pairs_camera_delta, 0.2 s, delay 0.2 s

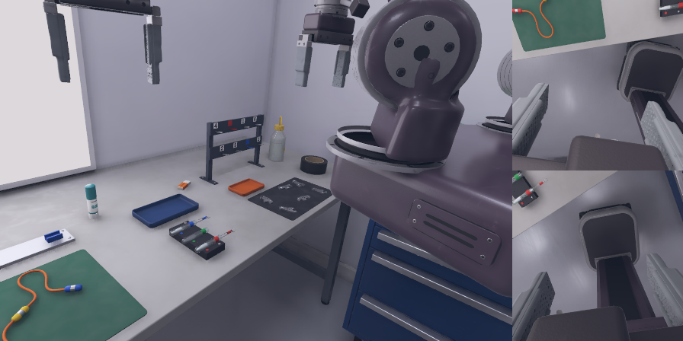R 137 -190 639, -8 93 36, 86 -12 50, 94. L -188 -127 394, -8 93 37, 86 -12 50, 94. Base. Camera 465, 8 -93 -37

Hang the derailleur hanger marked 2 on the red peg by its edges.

R: position x=+0 y=+0 z=+0 rotation rx=+0.0 ry=+0.0 rz=+0.1 | L: position x=+0 y=+0 z=+0 rotation rx=+0.0 ry=+0.0 rz=+0.1 | base forward=+33 left=-29 turn_left=+11.3
